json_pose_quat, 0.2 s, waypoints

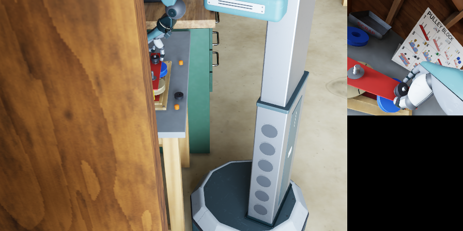R 413 73 953, -7 -1 -100, 98 16 -8, 28, tips 14 17 124, 15 76 125, 6 44 74. Base. Camera -409 1299 1847, 40 -66 -63, -87 -48 -6
{"arm": {"position": [0.413, 0.073, 0.953], "rotation": [0.025, -0.648, -0.761, 0.028], "gripper": 0.028, "thumb": [0.014, 0.017, 0.124], "index": [0.015, 0.076, 0.125], "middle": [0.006, 0.044, 0.074]}, "base": [0.000, 0.000, 0.000]}

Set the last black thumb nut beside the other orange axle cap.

{"arm": {"position": [0.413, 0.073, 0.955], "rotation": [0.016, -0.648, -0.761, 0.019], "index": [0.015, 0.077, 0.125]}}
